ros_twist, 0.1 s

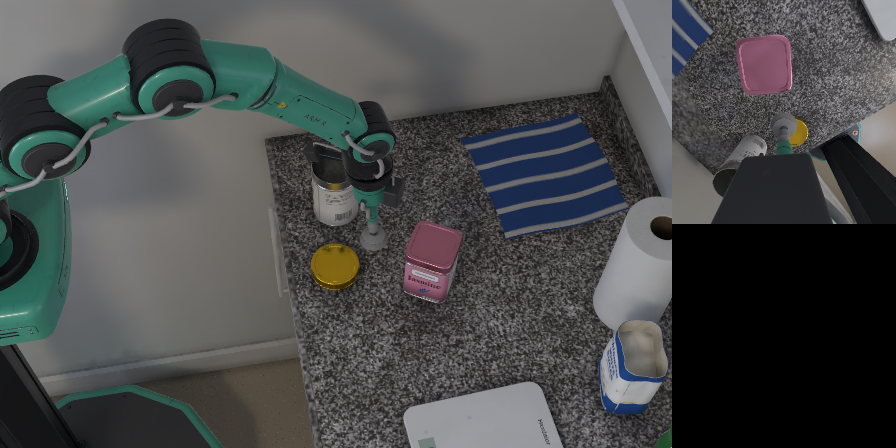R 591 81 1018, 6 0 -100, -52 -86 -3, 40. Camera 410 -731 2327, 8 54 -84, 99 -17 -1

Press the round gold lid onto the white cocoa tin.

twist: {linear: {x: -0.131, y: 0.044, z: -0.111}, angular: {x: -0.02, y: 0.06, z: 0.00}}
gripper: {position: 0.040}
